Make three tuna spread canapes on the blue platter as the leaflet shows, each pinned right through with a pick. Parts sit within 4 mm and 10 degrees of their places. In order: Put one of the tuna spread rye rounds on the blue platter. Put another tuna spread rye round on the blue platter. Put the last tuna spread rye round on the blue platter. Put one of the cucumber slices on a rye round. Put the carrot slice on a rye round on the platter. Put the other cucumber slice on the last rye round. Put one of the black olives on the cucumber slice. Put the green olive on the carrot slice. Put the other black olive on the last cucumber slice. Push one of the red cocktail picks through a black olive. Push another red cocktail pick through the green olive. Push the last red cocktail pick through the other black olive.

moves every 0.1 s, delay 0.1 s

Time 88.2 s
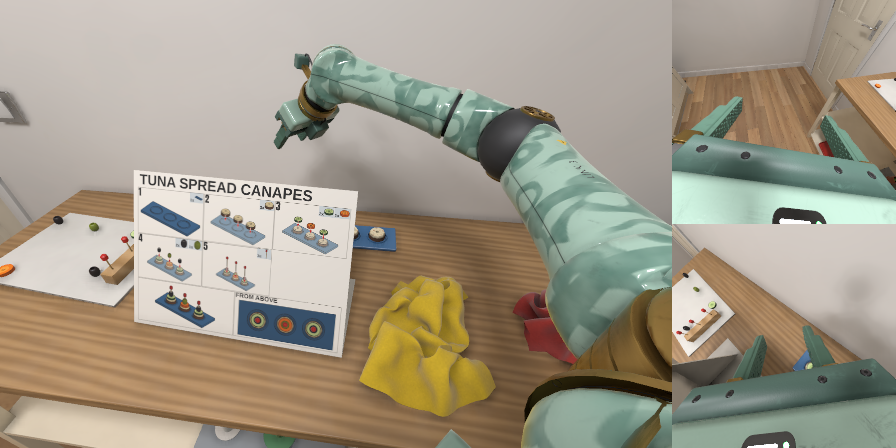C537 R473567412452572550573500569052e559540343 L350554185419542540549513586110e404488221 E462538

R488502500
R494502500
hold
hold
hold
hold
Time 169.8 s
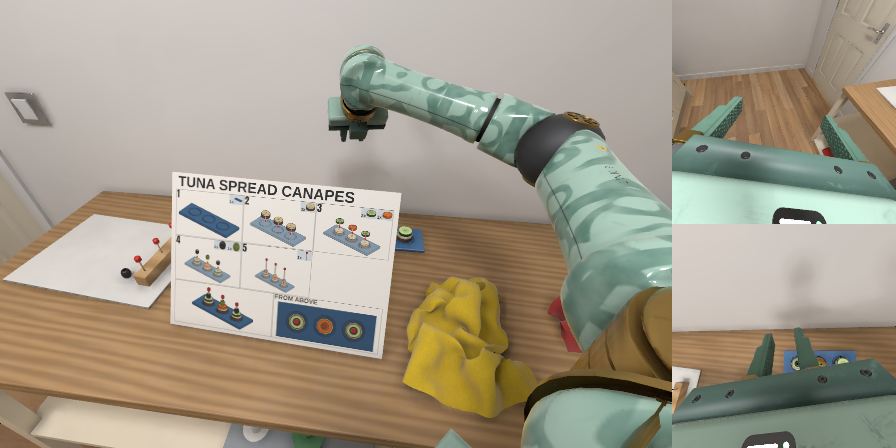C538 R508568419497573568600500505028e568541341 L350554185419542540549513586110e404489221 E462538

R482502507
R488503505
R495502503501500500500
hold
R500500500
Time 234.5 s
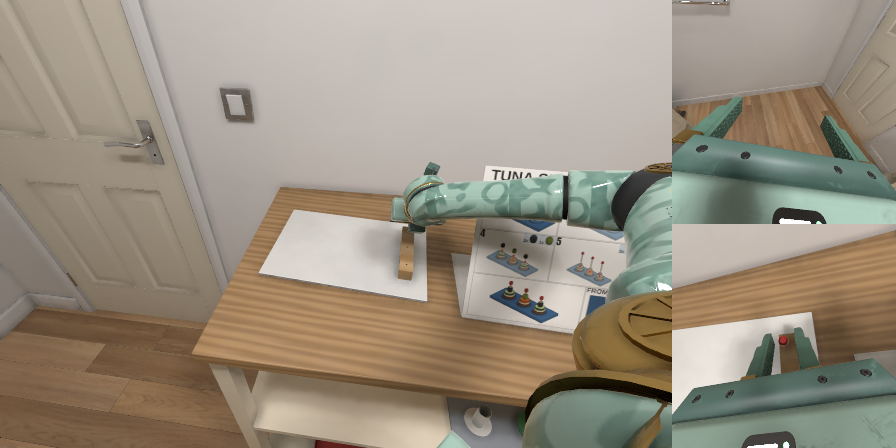C538 R546615403508571570599500488029e597551326 L350552184419542540549513586110e405488221 E462538

R500500499501500500480
hold
hold
R500499500
hold
R500495500500500500497
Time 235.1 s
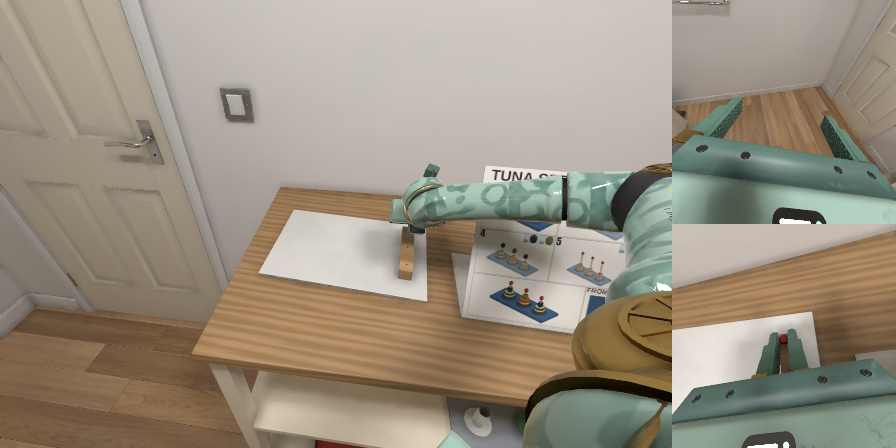C538 R546615403508570570599500488012e597551326 L350552184419542540549513586110e405488221 E462538

R500489500500500500497
R500482500500500500497
R501475500500500500505
R501467500
R500460501
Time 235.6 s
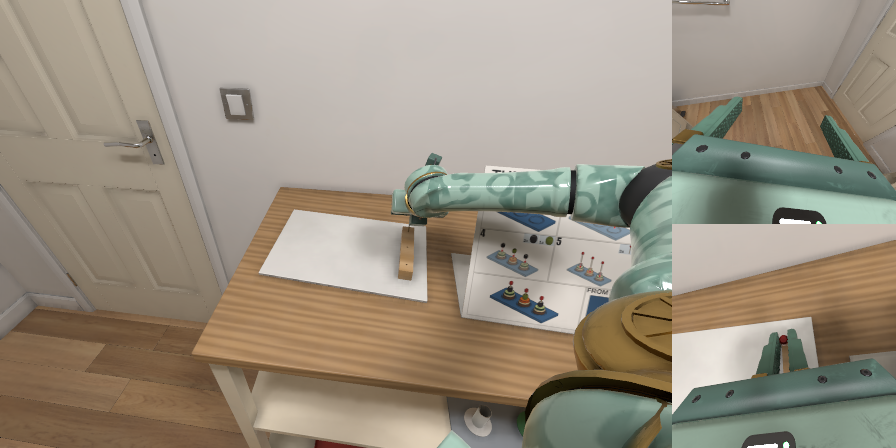C538 R546607403508570570599500488012e599549325 L350552184419542540549513586110e405488221 E462538

R501454505499499500500
R502451509499497500500
R504451515500495500500
R506454521500494500500
R507464527500495500500
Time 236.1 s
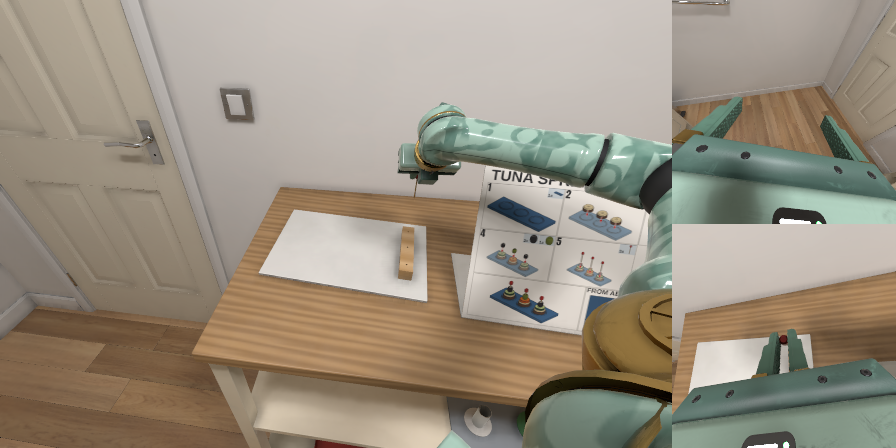C537 R547583407505571570600500493012e601544323 L350552184419542540549513586110e405488221 E462538

R508474531501496500500
R508486531501497500500
R508495527501498499500e490499508
R506501519
R504502512
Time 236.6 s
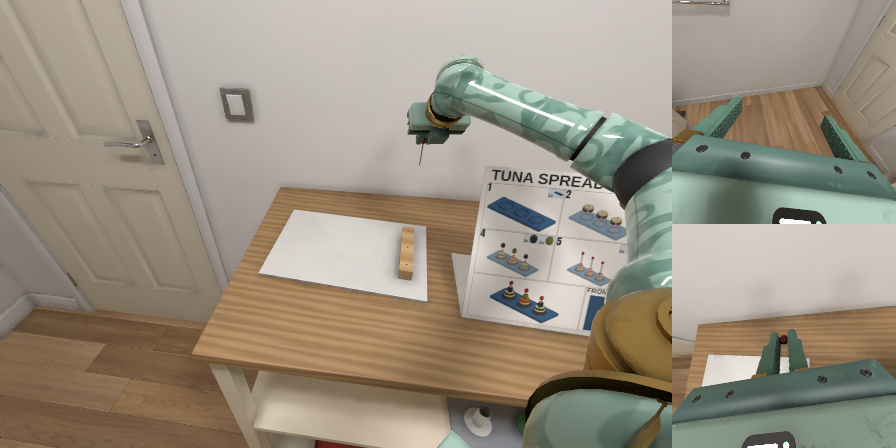C538 R551571422500571570600500500012e595544328 L350552184419542540549513586110e405488221 E462538

R502503506
R501501502
hold
hold
hold
B498498500
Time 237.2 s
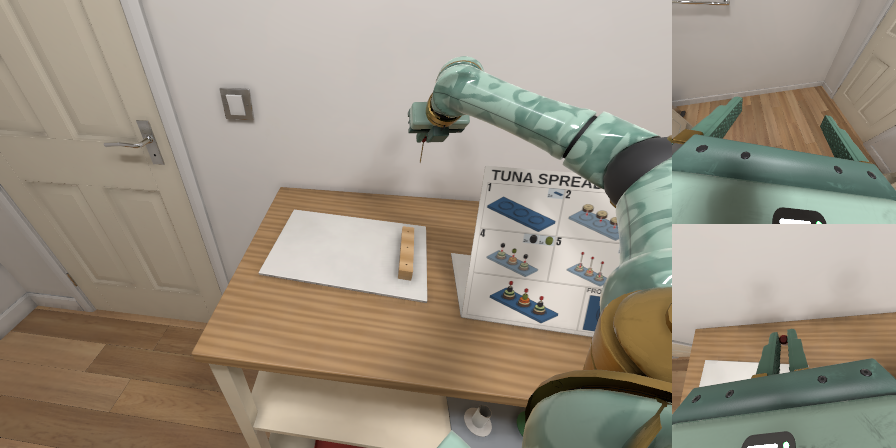C538 R552572426500571571600499500012e594544329 L350552184419542540549513586110e405488221 E462538

B495494500
B492491500
B490489500
B488486500
B485483500
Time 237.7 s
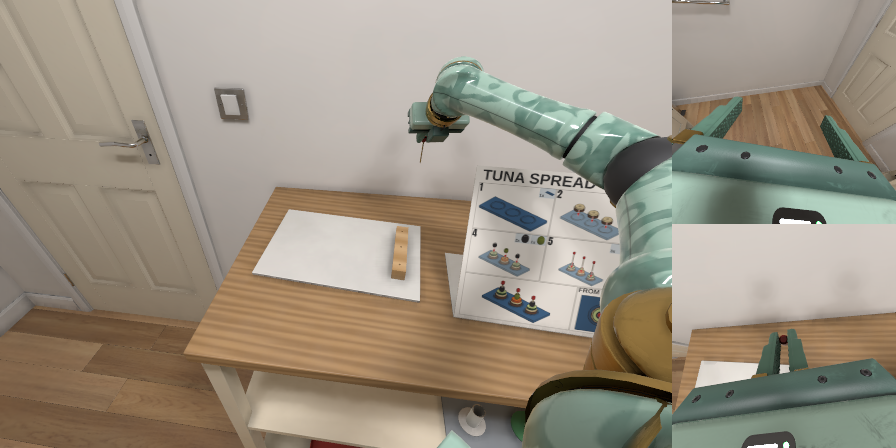C538 R552572426500571571600499500012e594544329 L350552184419542540549513586110e405488221 E462538

B483481500
B481479499
B479476499
B477474500
B475472500
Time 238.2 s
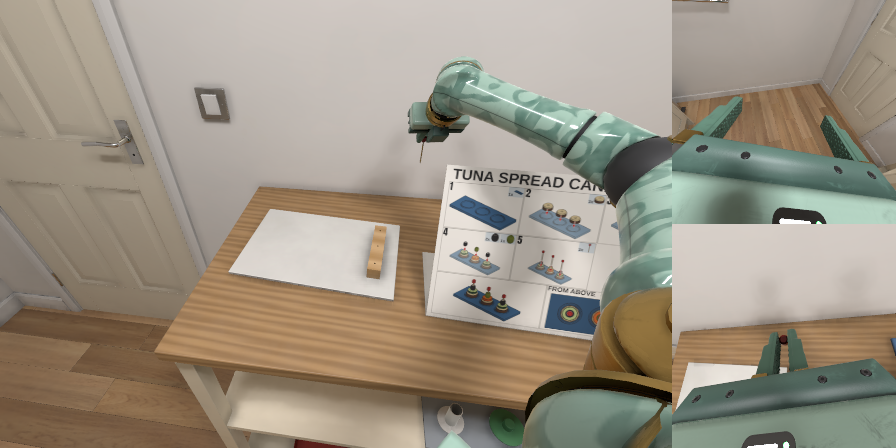C537 R552572426500571571600499500012e594544329 L351552184419543540549513586110e405488221 E462538

B473470500
B472468500
B471467499
B469466499
B468465500
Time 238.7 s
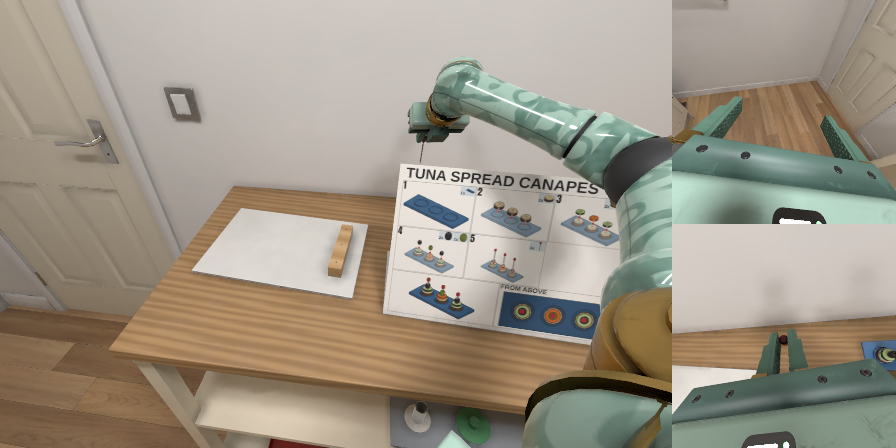C538 R552572426500571571600499500012e594544329 L350552184419542540549513586110e405488221 E462538

B468464500
B468463499
B467463499
B467463500
B467463500
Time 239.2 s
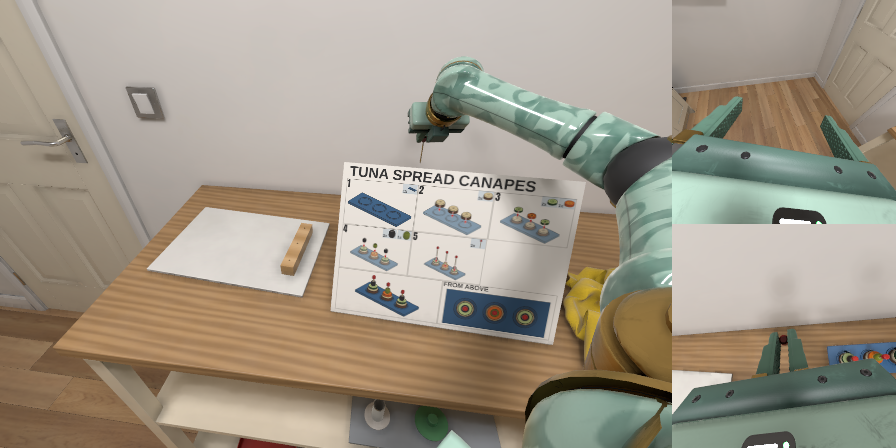C538 R552572426500571571600499500012e594544329 L350552184419543540549513586110e405488221 E462538

R500499499 B467463500
B468464500
B469465499
B470466499
B471467500
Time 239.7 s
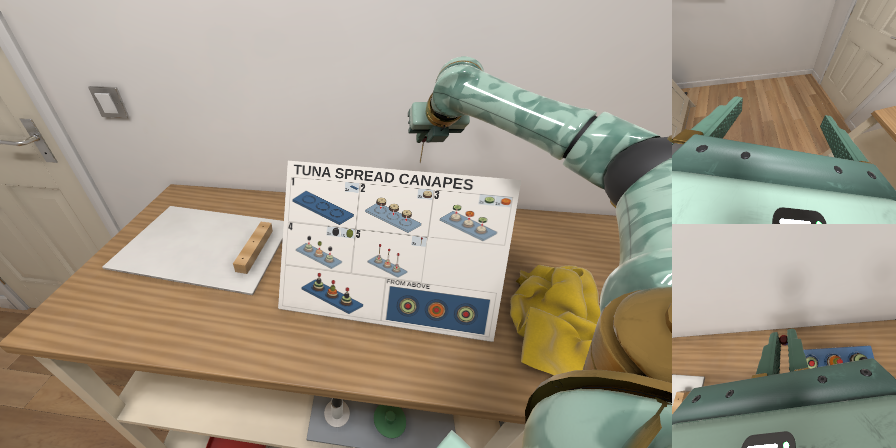C538 R552572426500571571600500500012e594544329 L350552184419542540549513586110e405488221 E462538

B472468500
B473470499
B475472499
B477474500
B479476500
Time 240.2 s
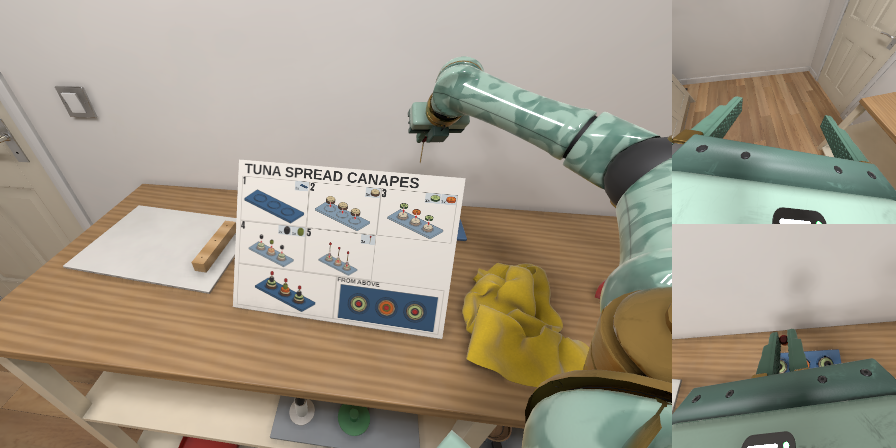C537 R552572426500571571600500500012e594544329 L350552184419542540549513586110e405488221 E462538

B481478500
B483481500
B485484500
B488486500
B490489500
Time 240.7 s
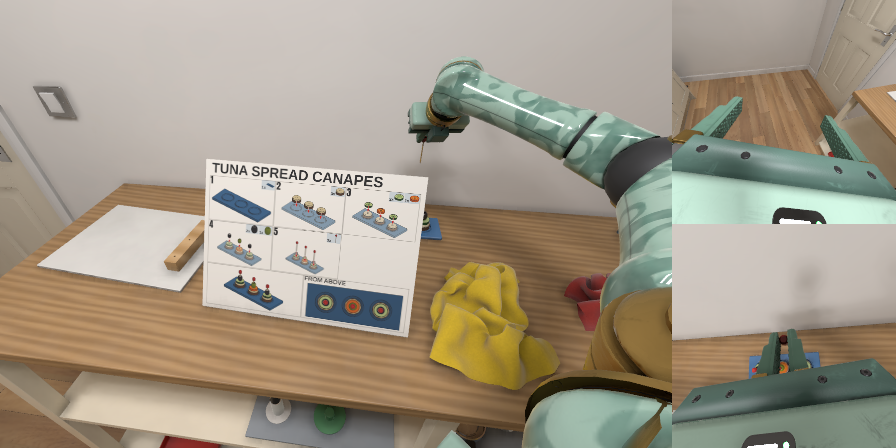C538 R552572426500571571600500500012e594544329 L350552184419542540549513586110e405488221 E462538

B493492500
B495495500
hold
hold
hold
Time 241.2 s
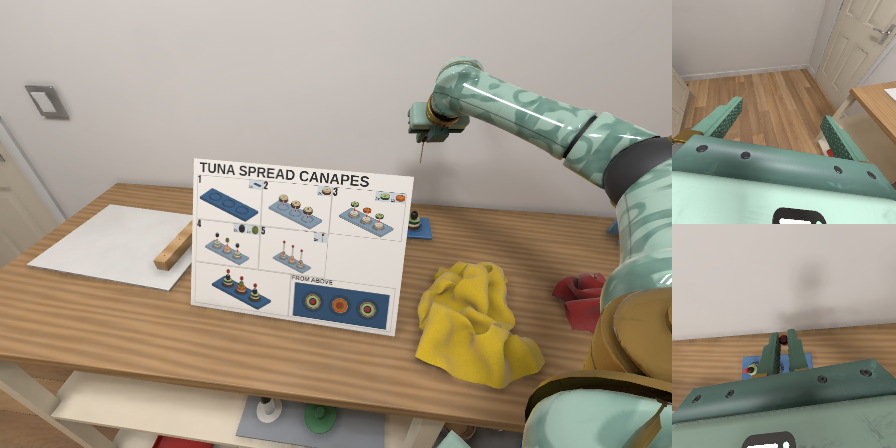C538 R552572426500571571600500500012e594544329 L350552184419542540549513586110e405488221 E462538

hold
hold
hold
hold
R500503495
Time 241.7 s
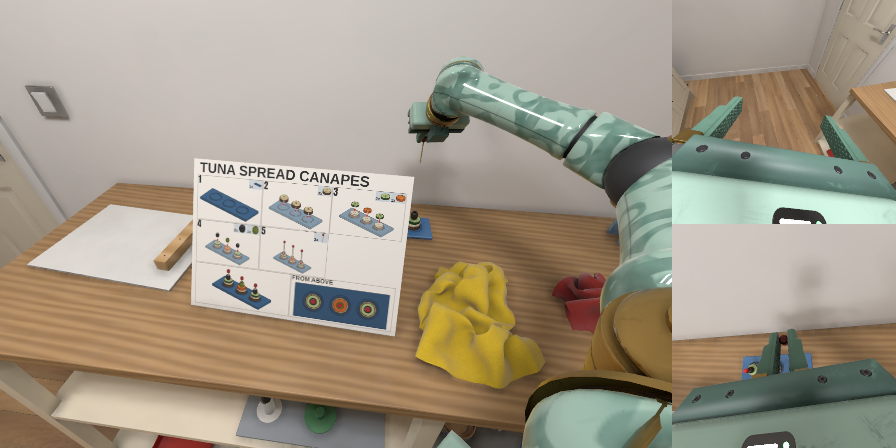C538 R552572426500571571600499500012e594544329 L350552184419542540549513586110e405488221 E462538

R501509491500499500500
R502517489499497500500
R501526488499495500500
R500535488499494500500
R500541488499493501500
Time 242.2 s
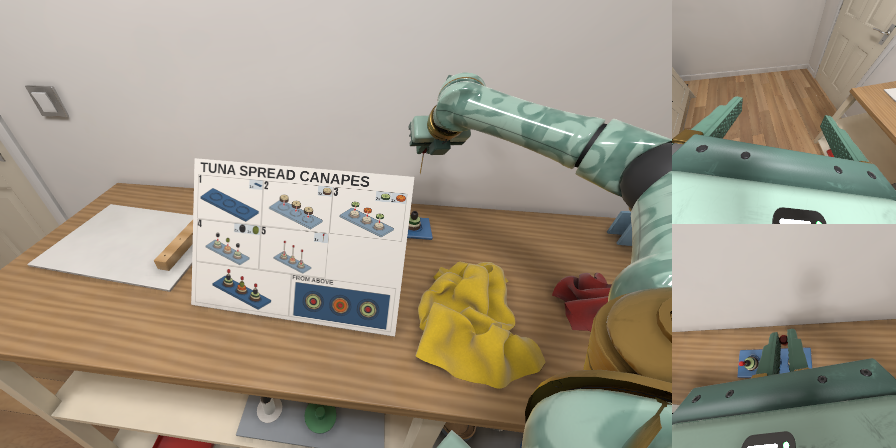C537 R553579422498571570600499504012e598544326 L350552184419542540549513586110e405488221 E462538

R501538491499494501500
R500531493499495500500
R500521496499497500500
R500513497500498500500
R500506498500499500500
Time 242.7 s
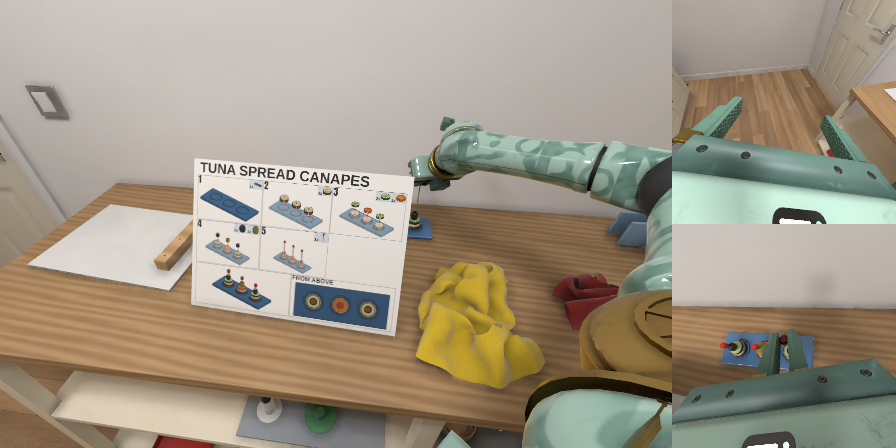C538 R552597417491572569599500513012e601545323 L350552184419542540549513586110e405488221 E462538

hold
R501500500
hold
R500500500
R500503500
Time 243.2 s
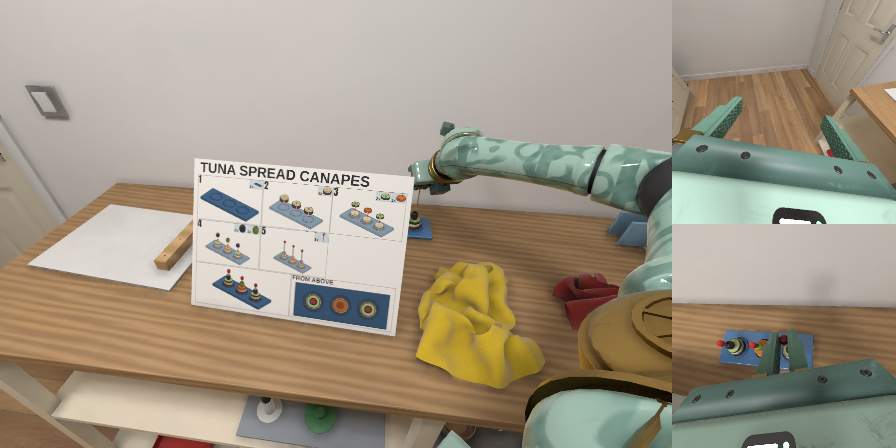C538 R553599417490572569599500514012e601546323 L350552184419542540549513586110e405488221 E462538

R500506500
R500507500
R500508500501500500500
R500510500
R500512500
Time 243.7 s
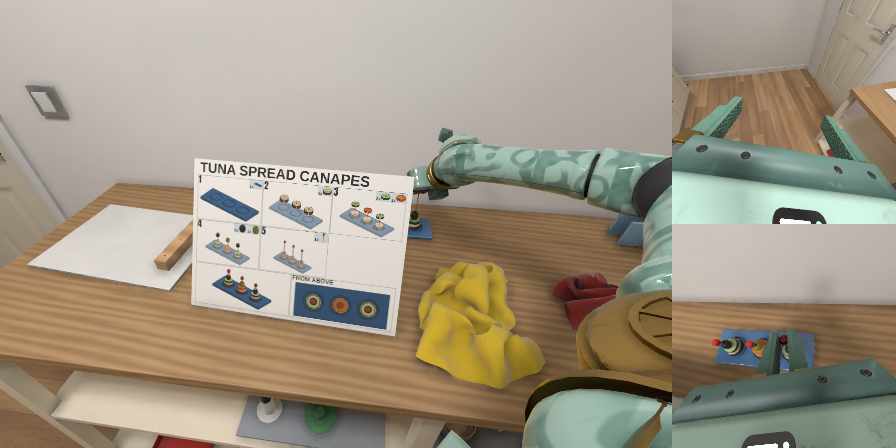C538 R553603417490572569599500514012e601546323 L350552184419542540549513586110e405488221 E462538

R500514500
R500515500
R500514499
R501513499
R501511500
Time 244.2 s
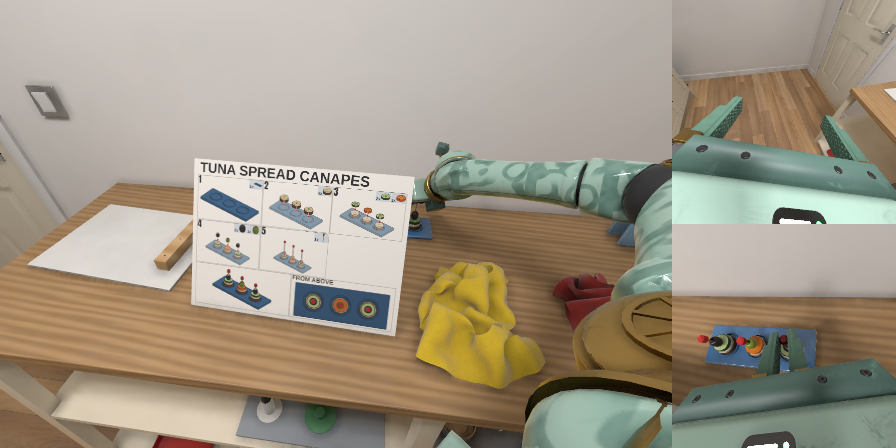C538 R552611417490572569599500514012e599549324 L350552184419543540549513586110e405488221 E462538

R500508500
R499505500
R500502500500500500510
hold
R500499500500500500508
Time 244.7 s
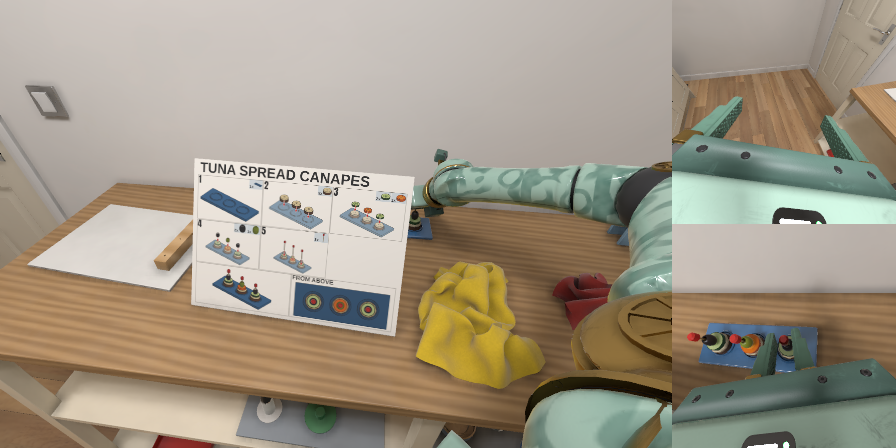C538 R553614418490572569599500514022e598550325 L350552184419542540549513586110e405488221 E462538

hold
hold
hold
R501500499
R501497499
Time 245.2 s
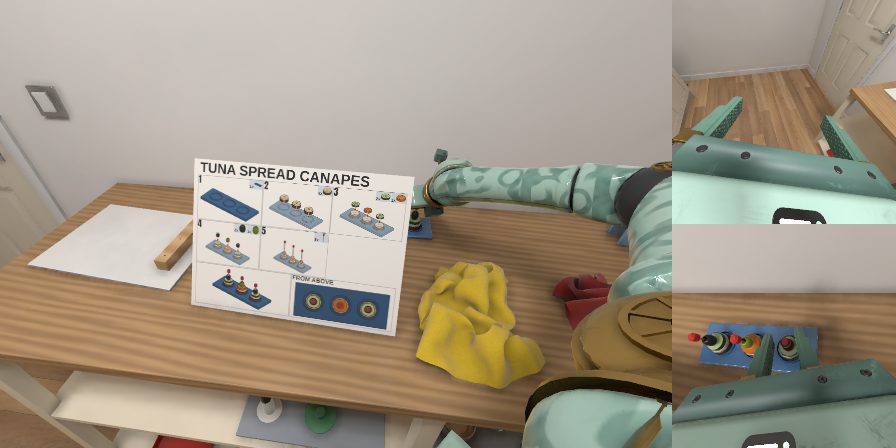C538 R552614418490572569599500514029e598550325 L350552184419542540549513586110e405488221 E462538

R500491499
R500483500
R501475499
R504467497500500500540
R507460493500500500540
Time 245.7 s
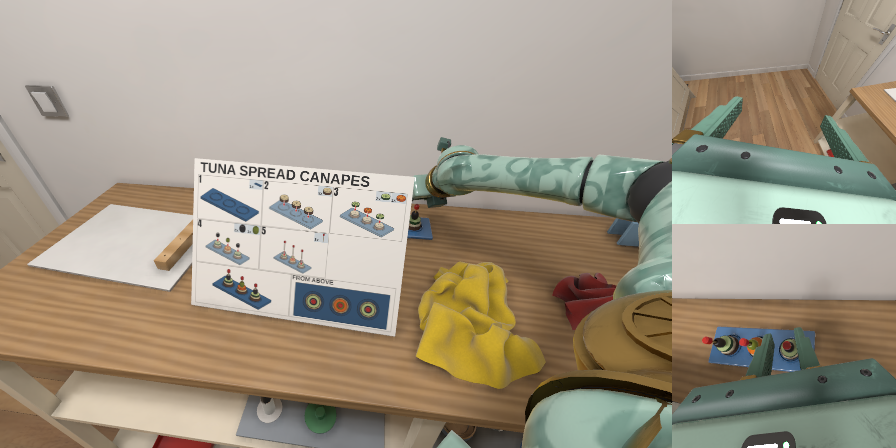C538 R553606417490572569599500514029e600548324 L350552184419542540549513586110e405488221 E462538

R514459487500500500539
R521461481
R526469475
R530479472e524484468
R529489473
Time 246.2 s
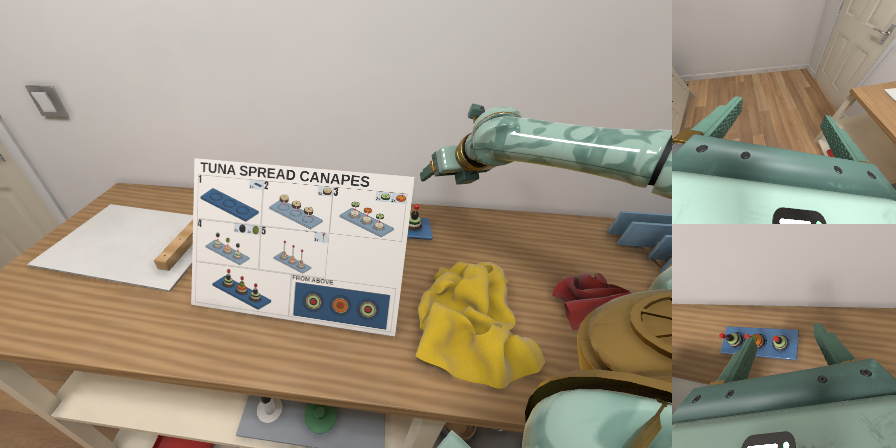C538 R563586408490571570599499515080e610539314 L350552184419542540549513586110e405488221 E462538

R525497476
R518502481499500500500
R512504488
R508503493
hold
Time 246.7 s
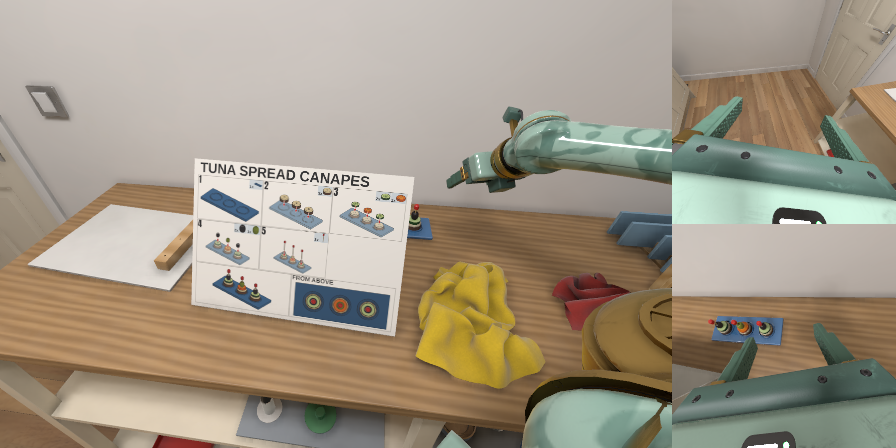C537 R573585398490572569599500515080e618533301 L350552184419542540549513586110e405488221 E462538

R501500499
hold
hold
hold
hold
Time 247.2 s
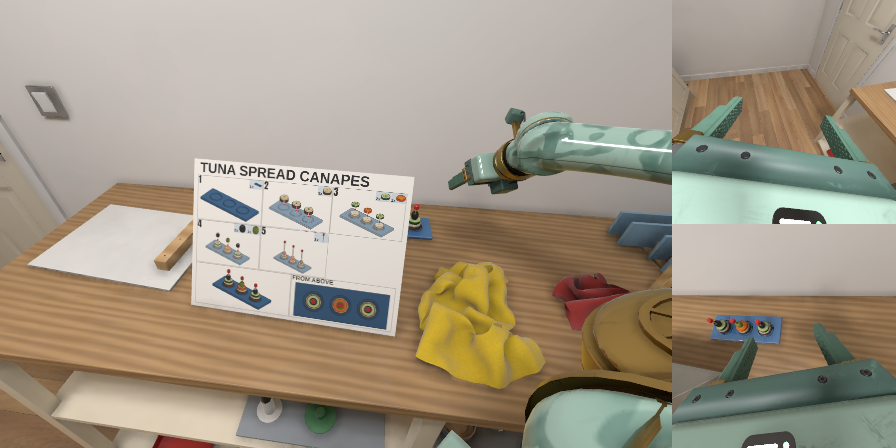C538 R574586397490572569599500515080e618532300 L350552184419542540549513586110e405488221 E462538

hold
hold
hold
hold
hold
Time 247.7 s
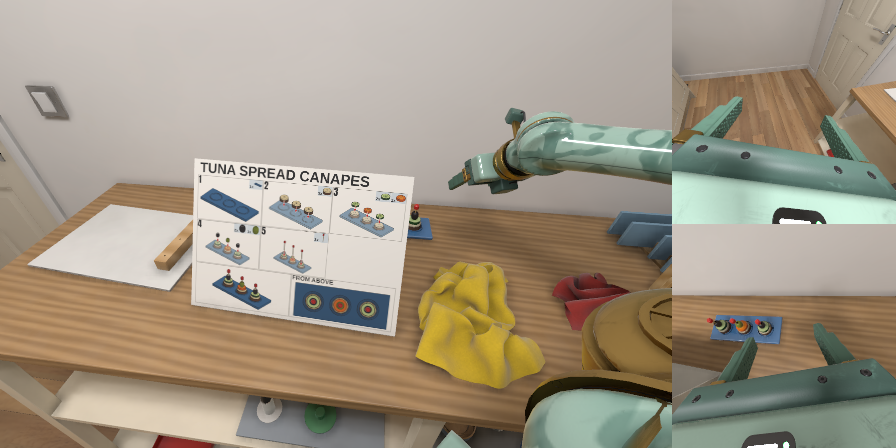C538 R574586397490572569599500515080e618532300 L350552184419542540549513586110e405488221 E462538

done
